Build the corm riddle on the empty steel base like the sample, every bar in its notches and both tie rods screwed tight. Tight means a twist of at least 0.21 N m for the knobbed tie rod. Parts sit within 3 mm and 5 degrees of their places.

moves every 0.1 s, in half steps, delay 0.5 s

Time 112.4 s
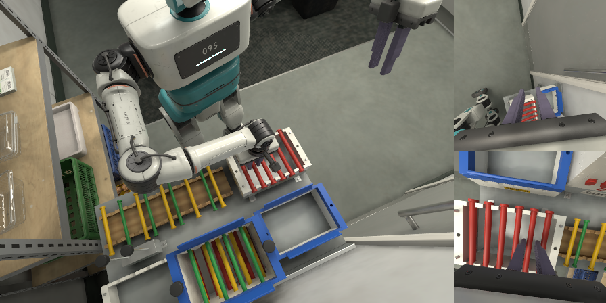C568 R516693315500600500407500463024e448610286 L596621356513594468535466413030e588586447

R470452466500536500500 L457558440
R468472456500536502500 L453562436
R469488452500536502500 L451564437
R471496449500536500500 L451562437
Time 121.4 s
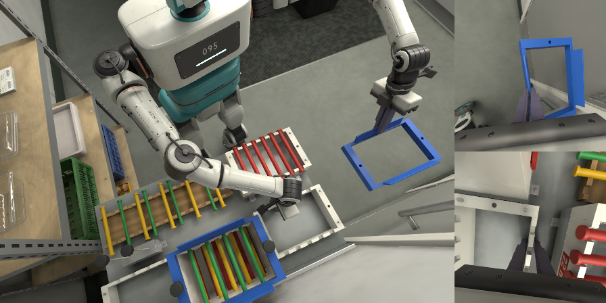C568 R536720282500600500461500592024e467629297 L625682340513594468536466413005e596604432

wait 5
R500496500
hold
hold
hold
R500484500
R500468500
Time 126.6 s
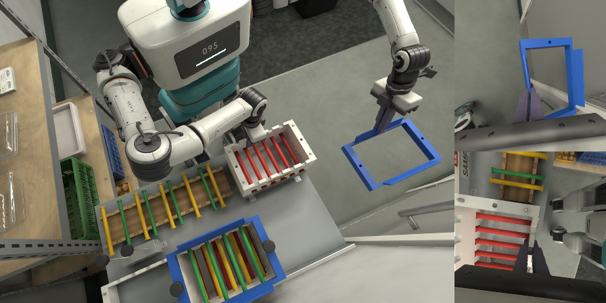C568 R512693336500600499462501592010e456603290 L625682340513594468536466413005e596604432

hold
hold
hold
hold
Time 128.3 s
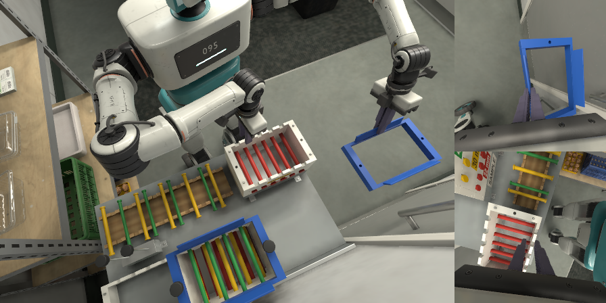C568 R507667329502600497445503583022e441590288 L625682340513594468536466413005e596604432

R470534464496466498500e449524489
R468538472498464498500e449524491
R469538476498464496500
R469540480498464496500
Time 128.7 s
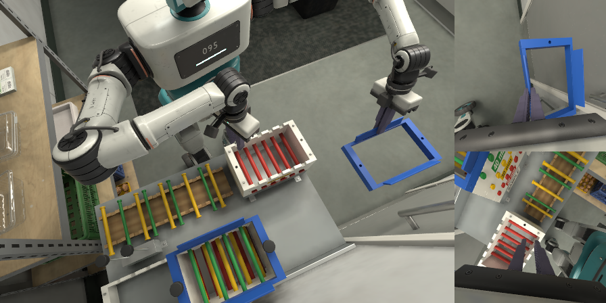C568 R499660318505600496425506565022e428592285 L625682340513594468536466413005e596604432

R471544484498464496500
R471546484498466498500
R471548484500466498500
R473550485500464496500
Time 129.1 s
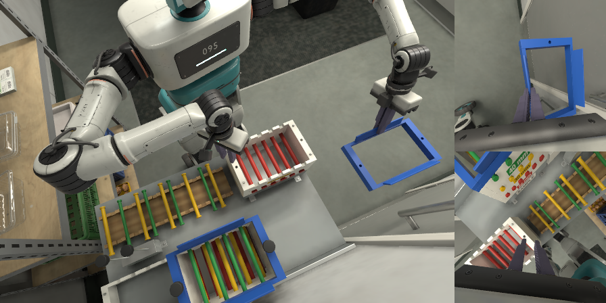C568 R493667310508600496410509542022e417598282 L625681340513594468536466413005e596604432

R475556485500464496500
R477562485500466496500
R477568485500466496500
R479574487500464496500e474530507
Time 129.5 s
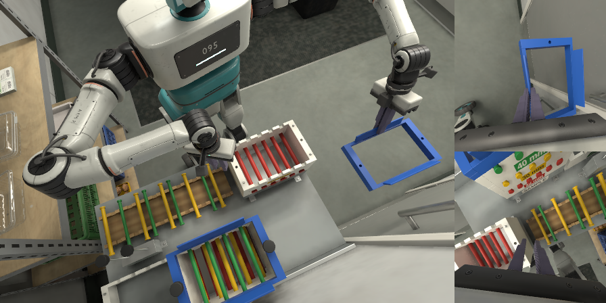C568 R486677306512599497402512516022e406606282 L625682340513594468536466413005e596604432

R485578491500466496500e486524503
R490574497500472498500e496528502
R496554500500480498500e504522500
R500532502500488498500e506516500
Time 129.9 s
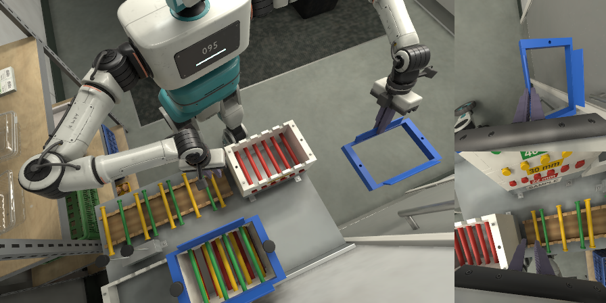C568 R480691303515599501402515489022e397614284 L625682340513594468536466413005e596604432

R502516502500494500500e504506498
R502508500500498500500e504504500
Re498504500
hold
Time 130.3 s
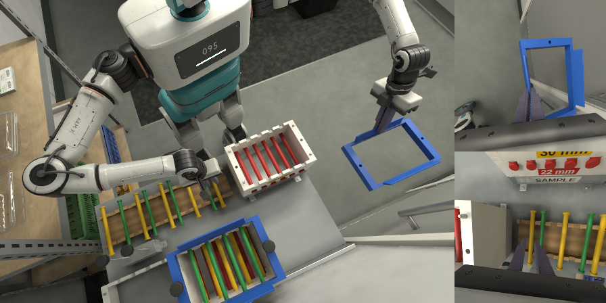C568 R477707301516598505407517466022e396619284 L625681340513594468536466413005e596603432

hold
hold
R500522502
R502544502
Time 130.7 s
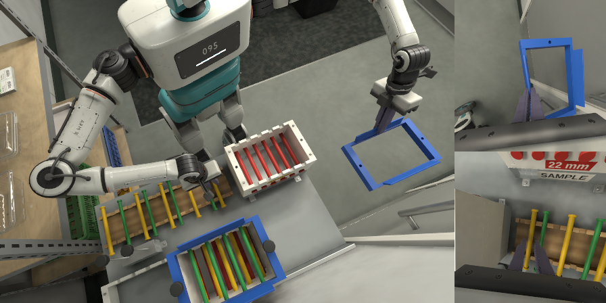C568 R478711301517598506409518462022e396621284 L625681340513594468536466413005e596603432

R504542502
R504526502
R502512502
hold
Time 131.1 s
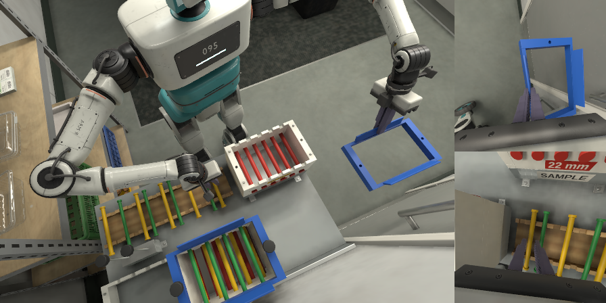C568 R478711301517598506409518462022e397622284 L625681340513594468536466413005e596604432

hold
R500498500500500500478
hold
hold
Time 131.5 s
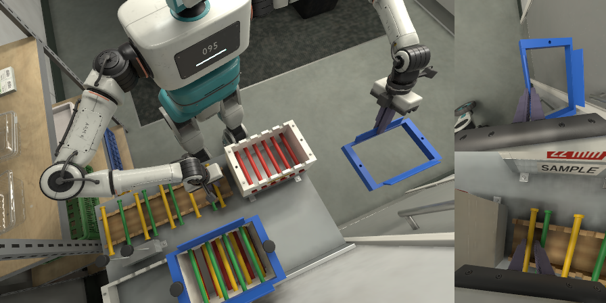C568 R479719302517598506409518462022e399625283 L625682340513594468536466413005e596604432

hold
hold
hold
hold
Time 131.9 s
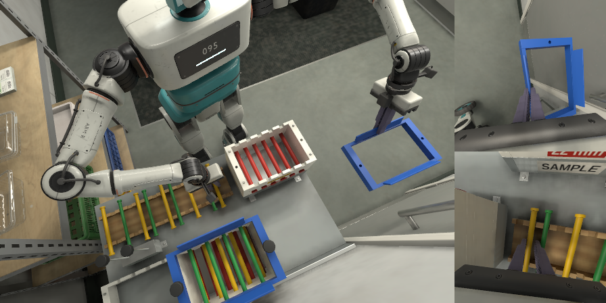C568 R479719302517598506409518462013e399625283 L625682340513594468536466413005e596604432

hold
R498502498
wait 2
R496466500
R496428502e488460501
R501406510500500502500e490454501 Le500500502
R501400514502500504500e496458500 Le500500502
R503400516502498506500e506458500
R513402515e516458497
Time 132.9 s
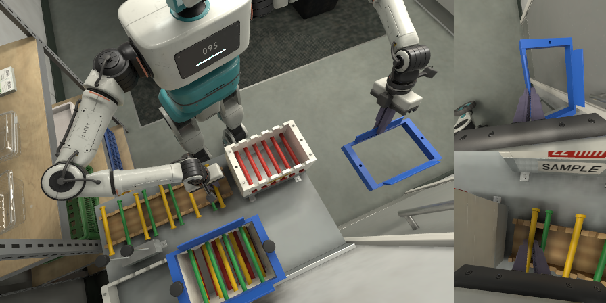C568 R479719302517598506409518462012e398624284 L625682340513594468536466413005e596604432

R537412510500500506500e546460490
R562424505500500506500e575458486
R580438506500500506500e594462489
R589448507500500506500e606466496
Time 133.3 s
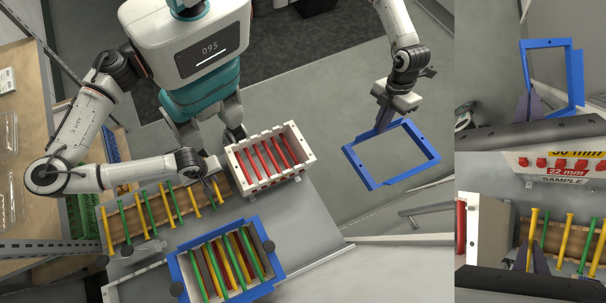C568 R479697304515599506409516463012e397614284 L625682340513594469536466413005e596604432

R593462515500500506500
R595472525500500504500
R594482533500498504500
R594490539500498504500
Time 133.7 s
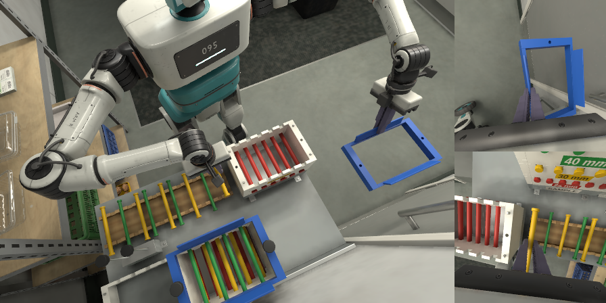C568 R486681306511599507408513462012e406607282 L625681340513594468536466413005e596604432

R593500545498500504500
R593506547498500504500
R591510547500500502500e597504551
R589516547500500502500e589506557
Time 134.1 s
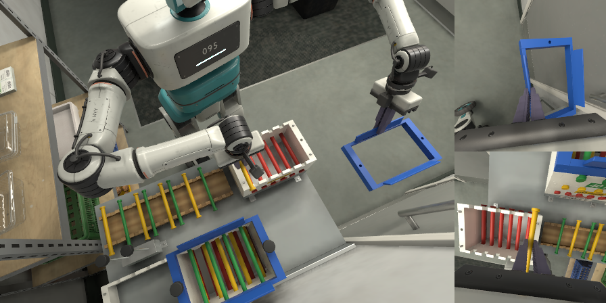C568 R509671310505600507408508462012e437600284 L625682340513594468536466413005e596604432

R582520544
R572524538500500500500
R547526522500500500500
R522522507
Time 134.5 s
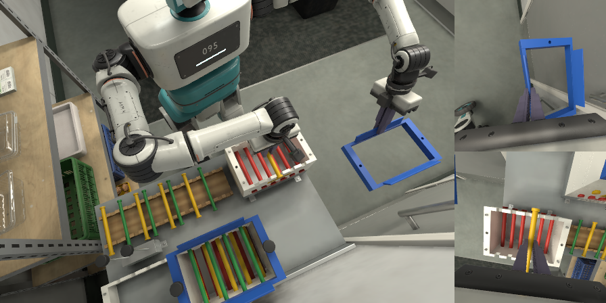C568 R530671320500600507408503461012e461601294 L625682340513594468536466413005e596604432

R508516500
R502510498
hold
hold
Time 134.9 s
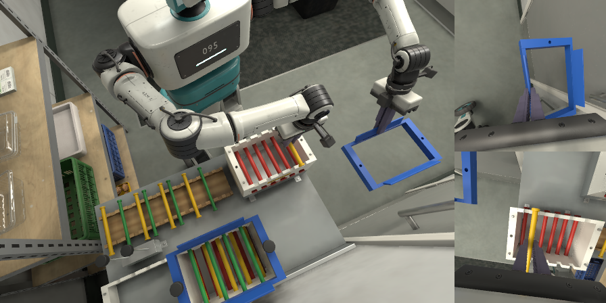C568 R547676330498600508408501461012e477605306 L625682340513594468536466413005e596604432

hold
R502516496
R504528492
R500524498
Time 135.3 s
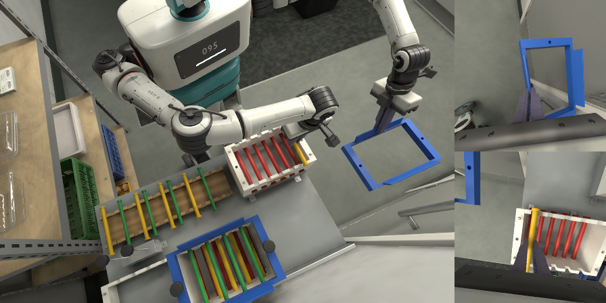C568 R549679330498600508408502461012e477606306 L625682340513594468536466413005e596604432

R498516504498500500500
R498512504494500498500
R498512502492500496500
R500510498490500497500
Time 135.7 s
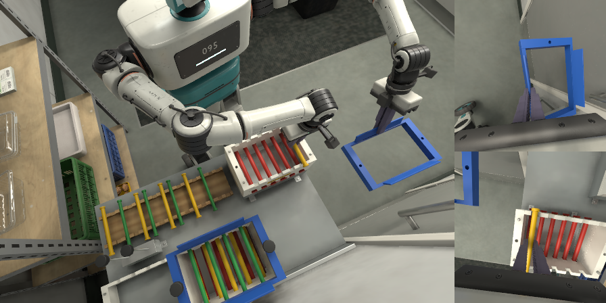C568 R550682329498600508408501462012e478608307 L625682340513594468536466413005e596604432

R500510496492500496510
R500506498496500498509
hold
hold
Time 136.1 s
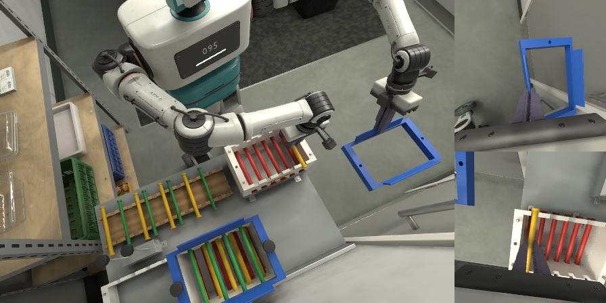C568 R549685329500600504408501461012e478609306 L625682340513594468536466413005e596604432

hold
R498500502
hold
hold
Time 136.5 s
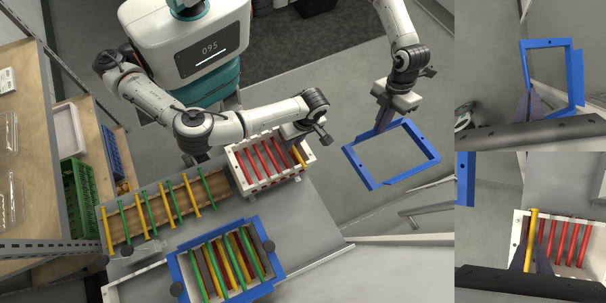C568 R550686329501600500408501462022e478608306 L625682340513594468536466413005e596604432

hold
hold
hold
R500468500
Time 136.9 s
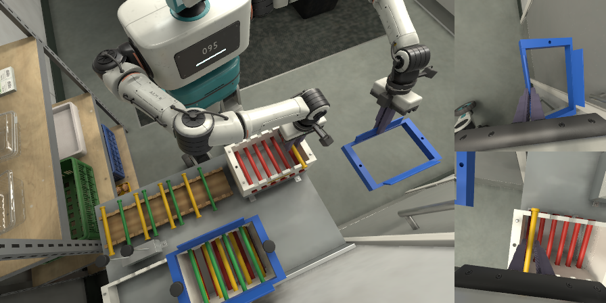C568 R549687329501600500408501462021e478608306 L625682340513594468536466413005e596604432

R496442498
R479448491
R457468482
R432476472
R412476463
R402478459
R398484461e407480451
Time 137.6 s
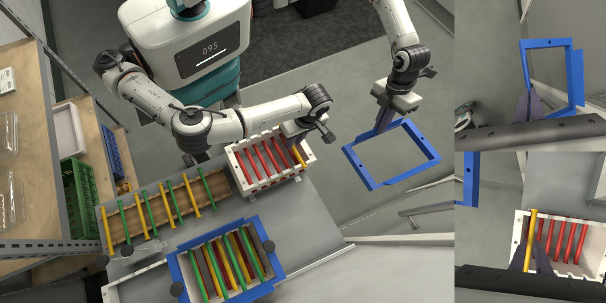C568 R549679329501600500408501462021e475603305 L625682340513594468536466413005e596604432

R398492463e406484459
R396500465
R394506468
R394512468
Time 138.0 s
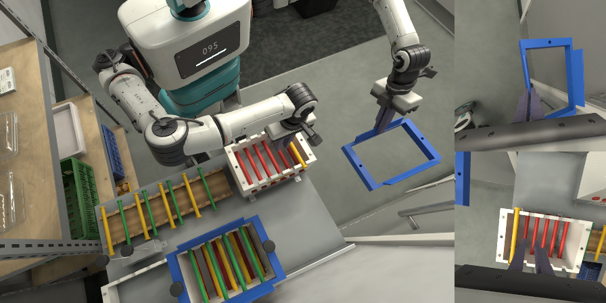C568 R532673322502600500408502462021e459599293 L625682340513594468536466413005e596604432

R396520467
R400528467500500504500e401514491
R402538467e406518499
R408546465
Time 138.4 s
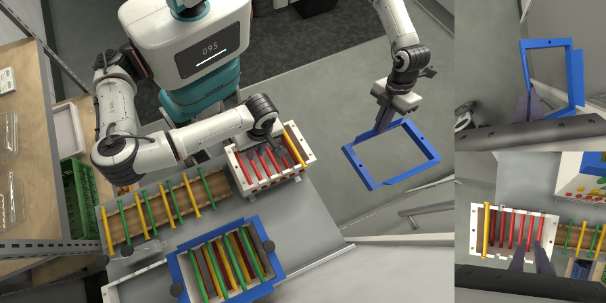C568 R510672314502600500408502462021e436597284 L625682340513594468536466413005e596604432

R416558466
R424568466
R432576468
R436580469
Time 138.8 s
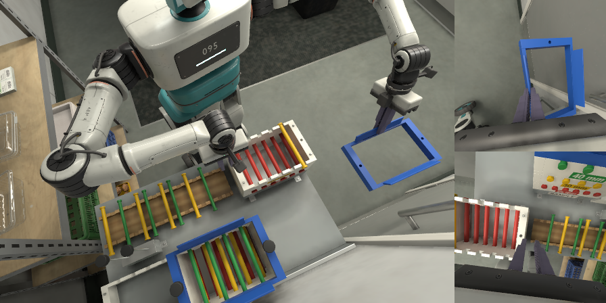C568 R487677307501600500408501462021e413601282 L625682340513594468536466413005e596604432

R442578471
R449570475e465522516
R465552482
R483534491
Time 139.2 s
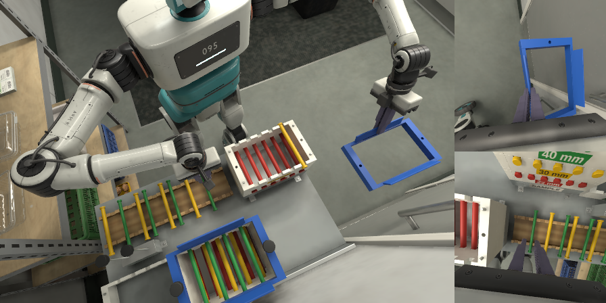C568 R469691299501600500408501462021e394610285 L625682340513594468536466413005e596604432

R494520496
R498508498
R498504500
hold
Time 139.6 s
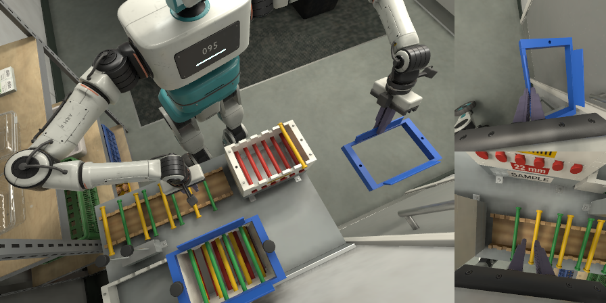C568 R457707293500600500408501462021e385616288 L625681340513594468536466413005e596603432

hold
hold
hold
hold
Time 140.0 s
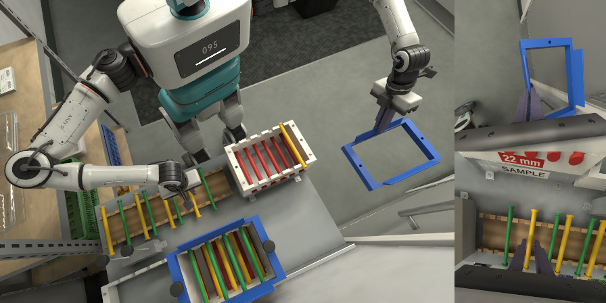C568 R455711292501600500408500462021e385617289 L625682340513594468536466413005e596603432

R502498500
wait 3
R498524500
R498544500
R498538500
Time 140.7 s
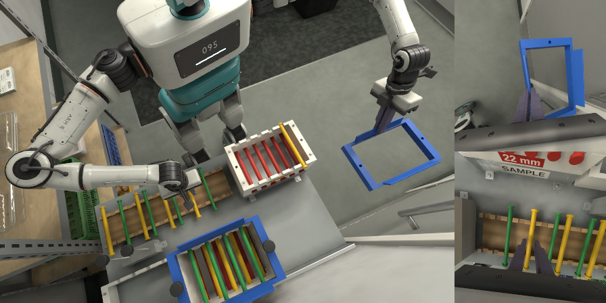C568 R456711292501600500408500462021e385617288 L625682340513594468536466413005e596603432

R500524500
R500512502
hold
hold
R500500500500500500479
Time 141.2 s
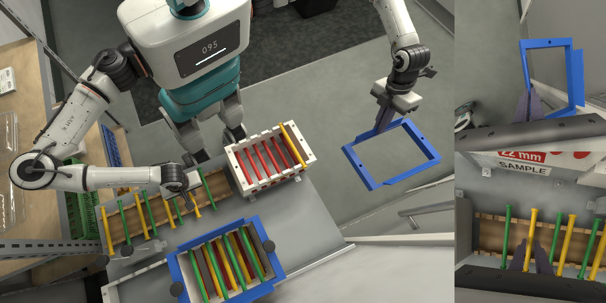C568 R455717292500600500408500462021e387619288 L625682340513594468536466413005e596603432

hold
hold
hold
hold
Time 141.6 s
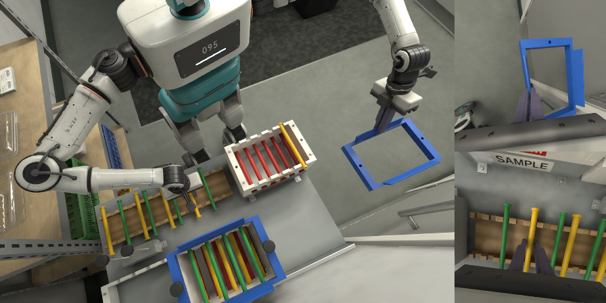C568 R455719292500600500408500462021e387620288 L625682340513594468536466413005e596603432

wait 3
R498470500
R502438500
R522426505
R545428512e537470484 Le498500504
R563428515502500502500e559464477
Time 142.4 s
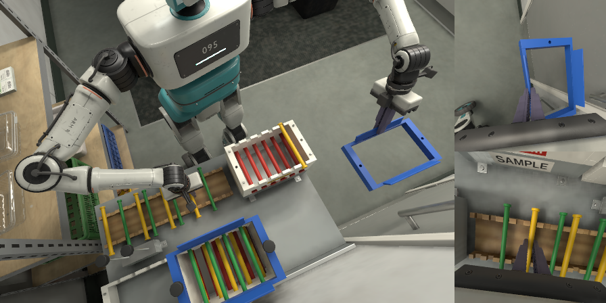C568 R455719292500600500408500462012e387620288 L625682340513594468536466413005e596603432

R571426518
R573424520502500502500
R573426522
R577430524504500500500
